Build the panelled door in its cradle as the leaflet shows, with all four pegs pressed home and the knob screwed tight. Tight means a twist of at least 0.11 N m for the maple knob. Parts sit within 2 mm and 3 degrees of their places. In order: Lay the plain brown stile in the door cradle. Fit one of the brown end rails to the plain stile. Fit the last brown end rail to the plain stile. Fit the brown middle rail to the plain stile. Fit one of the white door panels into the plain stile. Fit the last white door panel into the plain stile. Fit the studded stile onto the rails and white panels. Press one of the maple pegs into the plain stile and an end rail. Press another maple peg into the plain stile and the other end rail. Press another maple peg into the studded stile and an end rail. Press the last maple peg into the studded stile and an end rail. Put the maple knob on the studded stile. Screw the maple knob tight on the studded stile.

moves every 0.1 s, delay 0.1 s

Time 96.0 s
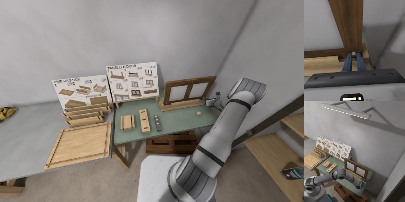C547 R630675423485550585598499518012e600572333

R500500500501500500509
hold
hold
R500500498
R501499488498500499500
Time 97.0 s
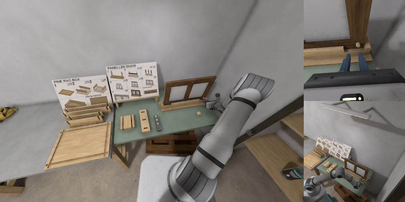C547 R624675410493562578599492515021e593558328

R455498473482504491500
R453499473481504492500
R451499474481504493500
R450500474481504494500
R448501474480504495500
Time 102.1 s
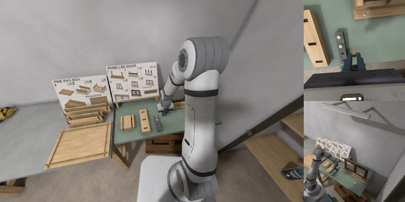C547 R528665371502600509598496517012e533529316

R513498516521499503500
R512499517521499503500
R511501518520499503500
R510502519520500504500
R510503519520500504500
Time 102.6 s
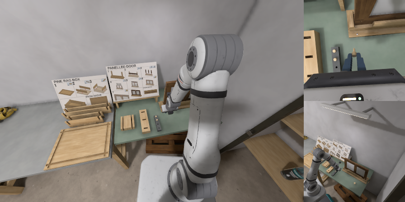C547 R534666380496590543598496517012e537528315

R509505519520499504500
R507506520520499504500
R506509521520499505500
R504510522520499505500
R503512522520499505500
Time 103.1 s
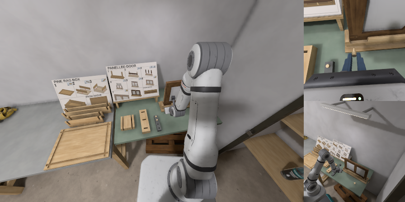C547 R538669390489569571598497517012e542538329

R501513521518499505500
R501513518516499505500
R500509513512500503500
R500506508508500502500
R499503504505500501500
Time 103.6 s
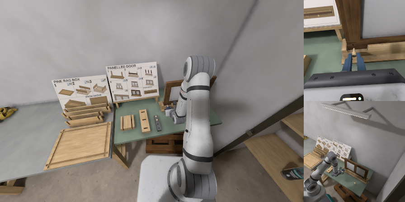C547 R538675398485549586598499518012e545553344

R500502502
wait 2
R500500500
hold
R500500501
R499500505
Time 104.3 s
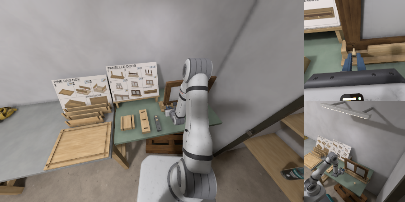C547 R538676399484548587598499518012e546555345

R498500509
R497500510
R497499510
R498499509
R498499509
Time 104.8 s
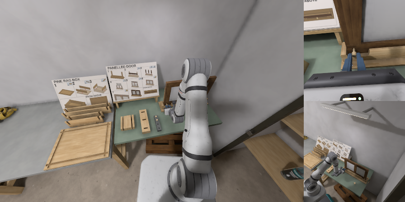C547 R537676403484548586598499518012e544555345

R498500511
R498500512
R498500510
R498500510
hold
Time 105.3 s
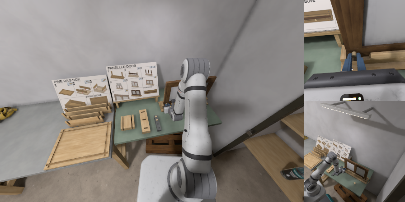C547 R536676407485548586598499518012e543555346

hold
R499499504
R500499501501500501515
R500499501501500501508
hold
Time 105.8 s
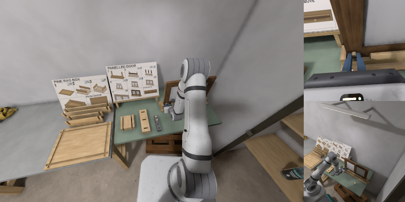C547 R536675406484548586598500518012e544555345

R500500500
R500501497
R502500489499499499500
R502500479496499498500
R498500470491498497500
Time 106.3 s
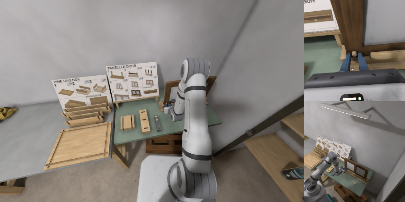C547 R537676404484549586598499519020e544554344

R491500465486497496500
R485499464483496495500
R482499465482495495500
R478498468482495495500
R475498471482495495507
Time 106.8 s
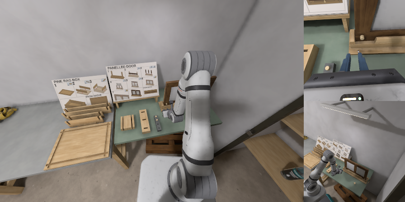C547 R530675387483570569597498525020e538541333

R472497473483495495500
R471496475483495496500
R474496480485496496500
R478497485487497496500
R484498490491497498500
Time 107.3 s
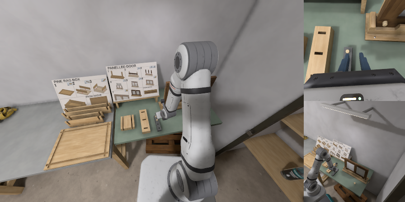C547 R517674375485588546594499533027e528533321

R490499493494498499500
R495499496
R496499498498500500500
hold
hold
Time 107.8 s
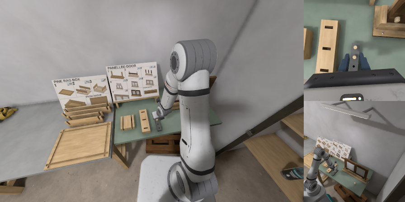C547 R513673372486591538594500535027e527532319

hold
R500510500
R500519500
R500524500
R500521500
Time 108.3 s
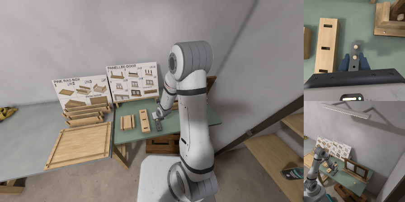C547 R512678372486591538594500535027e525536325

R500514499
R500508500500500500472
R500503500
hold
R500500500
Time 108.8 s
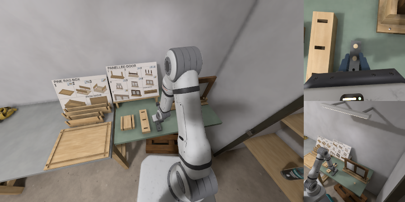C547 R512684372486591538594500535017e524539329

hold
hold
hold
hold
R500489500
R501476501501499499500
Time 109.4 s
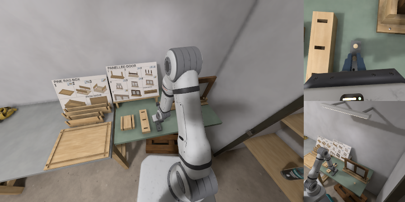C547 R512682372486591538594500535012e525538328

R505463506505498499500
R510457513510497499500
R518458521515496499500
R523464526518495498500
R525472528519494498500
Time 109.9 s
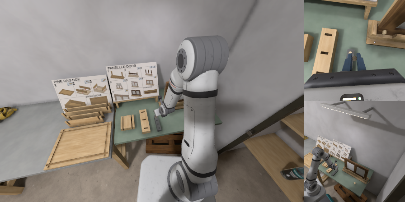C547 R519663380485583554591491540012e532528314

R524478527519494498500
R522481524519495498500
R520482521519495498500
R518484518520495498500
R516485516520494498500
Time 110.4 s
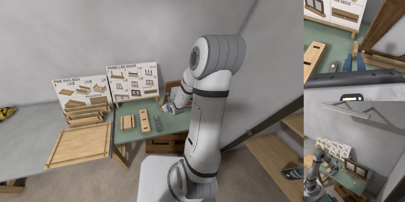C547 R530653391481562576586473543012e540529316

R514485513519495498500
R512485511519495498500
R511484509519495498500
R509484507519494498500
R507483505519494498500
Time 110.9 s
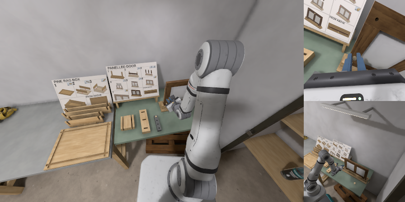C547 R536645396475535590581456539012e547534324

R505483503520494498500
R503482502520494498500
R502481502519494498500
R501480501519494498500
R500479500519494499500
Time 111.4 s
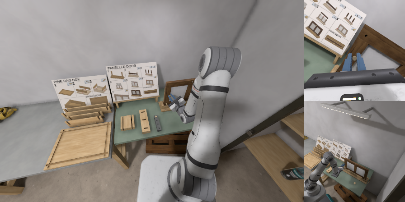C547 R538636397466505594575441530012e554541331

R498478500519494499500
R497476500519495498500
R497477501518495498500
R498479502515496499500
R498485502511496499500
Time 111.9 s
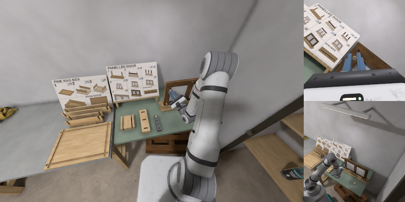C547 R537625398457478588570431517012e558546335

R498490501507498499500
R499494501504499500500
R500496501502499500500
hold
R500499500501500500500
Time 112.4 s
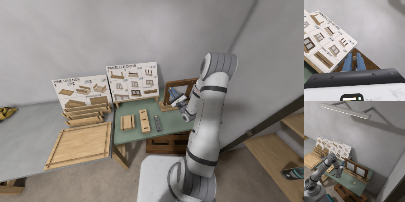C547 R536621398455472585569429513012e558546336

hold
hold
R499500505
R497500510
R497500512
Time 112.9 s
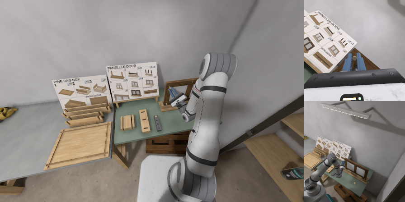C547 R536621400455471584569429513012e557547337

R498500510
R499500509
R498500510
R497500511
R497500511
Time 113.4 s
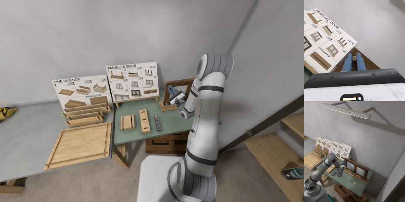C547 R535621405455471584569429513012e556548338

R498500510
R498500510
R498500507
R498500507
hold
hold
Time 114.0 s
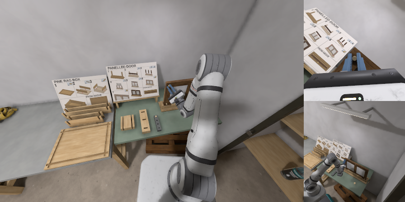C547 R535621407455471584569429513012e555548339

R499500503
R500500501499500500514
R500500500499500500509
hold
hold
R500500498
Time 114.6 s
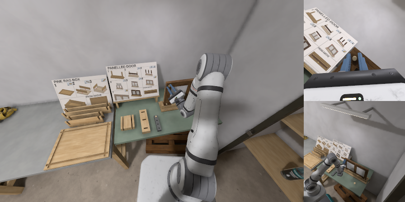C547 R535621407455472585569429513021e556548338

R502500490499500500500
R503502482497501500500
R503507481491501499500
R501512485485502499500
R500517489481502499500
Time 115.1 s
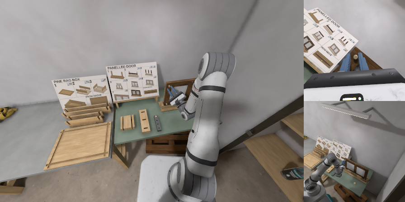C547 R536624400456479587569430519021e556543333

R498519490480502499500
R498521492480502498500
R497521492480502498500
R496521493480503499500
R495521493480503499500
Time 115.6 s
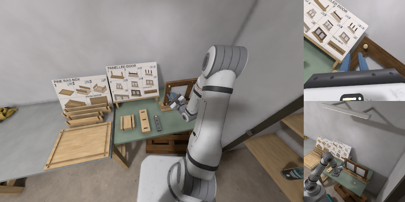C547 R535634396459511591569439538021e553535325

R493522494480502498500
R493522494480502498500
R492522494480502499500
R492521493481503499500
R490522493481503498500
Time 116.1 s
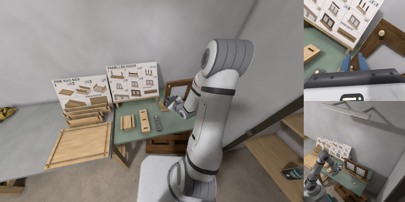C547 R531645393464542583571454554021e547531319

R489522493480502498507
R487522493480502499500
R487522492480502499500
R485522491480502498500
R483523490480502498500
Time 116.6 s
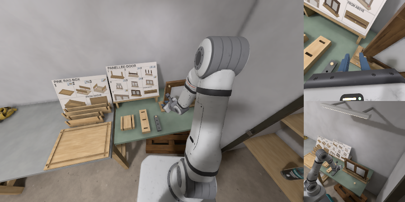C547 R525656389468569566573473563028e541529317

R480524488480503499500
R478525487480503499500
R478525487482502498500
R480523487485501499500
R485517489489501499500
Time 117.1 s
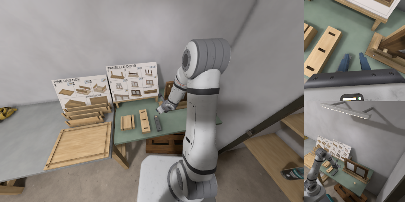C547 R515668384473587541575492565028e533533323

R490511492493501500500
R494506495496501500500
R496504497
R498502498499500500500
hold
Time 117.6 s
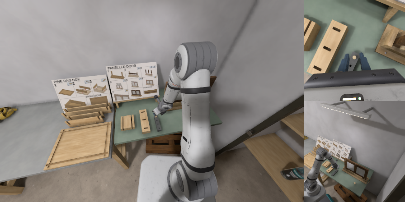C547 R511673381474591533576498565028e530535324

hold
hold
R500509500
R501518500
R501523501
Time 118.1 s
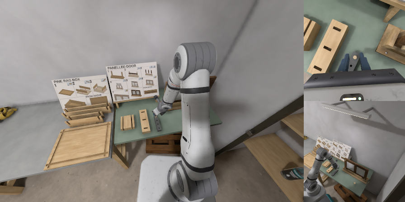C547 R511676381474591533576498565028e530537328

R501521501
R500515500
R500508500500500500472
R500503500
R500501499
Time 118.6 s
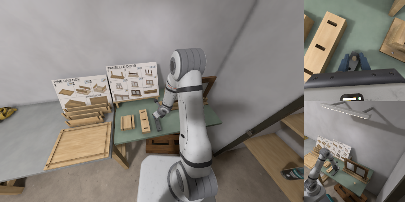C547 R511684381474591532576499565028e529542333

hold
hold
hold
hold
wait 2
R500488501
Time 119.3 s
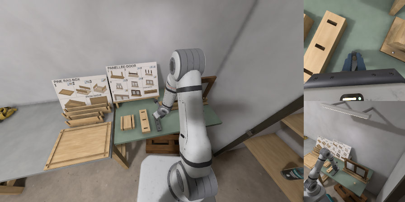C547 R511684380474591532576499565012e529542333

R503476502502500501500
R514467505508501503500
R528465509514502505500
R541466514517503506500
R548468516518503506500
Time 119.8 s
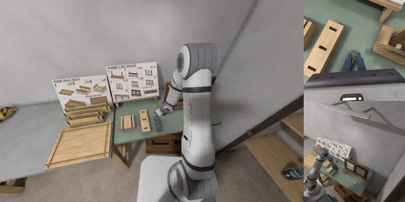C547 R518670383470585544577494563012e538533323

R551471517519503506500
R553472517519503506500
R553474517519503506500
R553474517519503506500
R554475517519503506500
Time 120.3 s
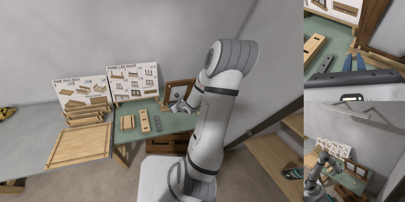C547 R545656391465562570581483556012e557533319

R554476516518503506500
R554477516519502507500
R554477516519502507500
R555477516519503507500
R555477516519503507500
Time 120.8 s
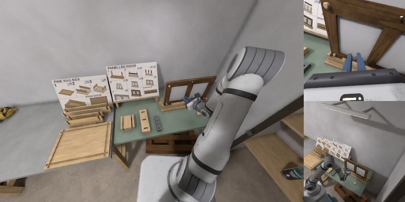C547 R573644398463532587585475546012e577539320

R555477516520503507500
R554478516520503506500
R553478516520503506500
R553479516520503507500
R554479516519503507500
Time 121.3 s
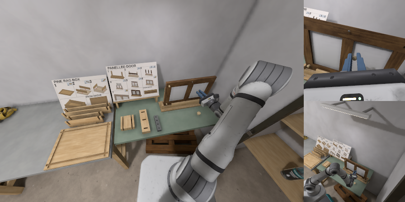C547 R600632406465497594590471533012e593553322

R553480516519504507500
R549480516518503506500
R543483515516503506500
R532488511511502504500
R521492507507502503500
